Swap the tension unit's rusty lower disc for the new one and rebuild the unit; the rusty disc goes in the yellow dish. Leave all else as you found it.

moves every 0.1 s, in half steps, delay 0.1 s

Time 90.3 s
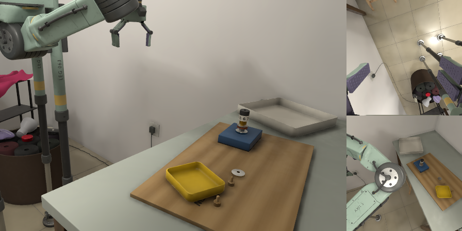C520 R465533525500600500415500447120e464494437

hold
B504501503
B515504512
B529509524
B542513534
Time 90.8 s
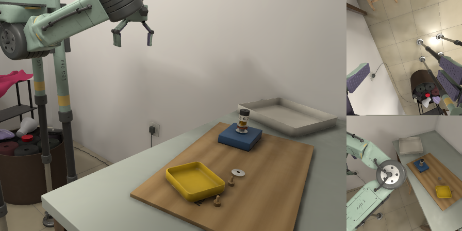C520 R468533526501600500416501445120e467494437

B552516541
B557518546
B556518546
B552517543
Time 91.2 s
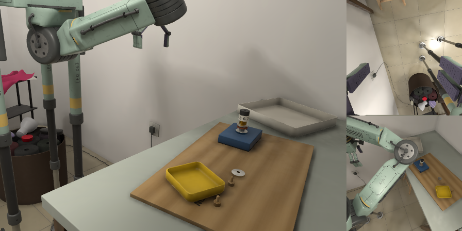C520 R486533527500600500424501435120e493494440

B544514536
B533510527
B518505515
hold
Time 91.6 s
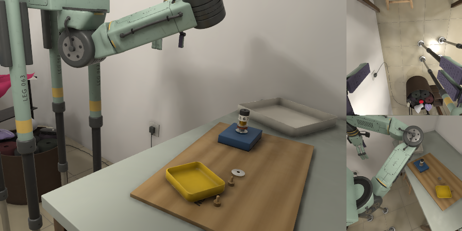C520 R500533531500600500430500428120e519494445

hold
hold
hold
hold
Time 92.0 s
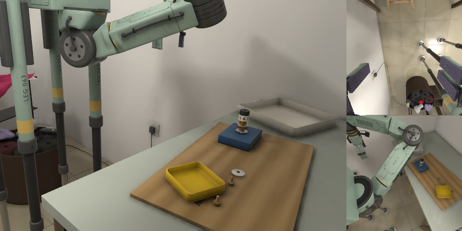C520 R500533531500600500430500428120e520494446

hold
R506500488500502498460
R516502472500504496460
R526502452500508496460
R536504434500512494460
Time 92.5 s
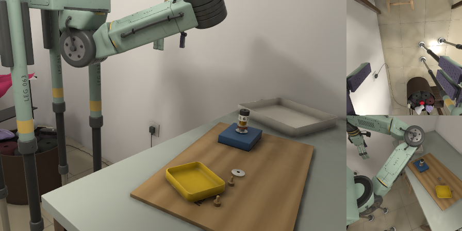C520 R502533529502600500429502429115e520494443

R544504420500514492460e474512416
R548504412500514490460e466514410
R553504406498516490461e451500402
R551506406498516490500e439488406
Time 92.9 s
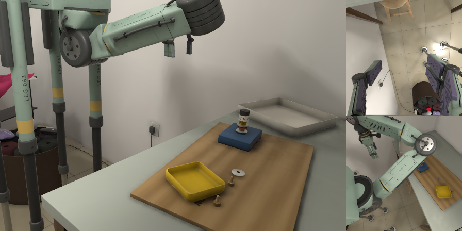C520 R511534512508600500423506436080e515498425

R553504406498516488500e440500412
R553504408500516488500e442512420
R553506406500518490500e428496424
R551506406498516490500e426494432
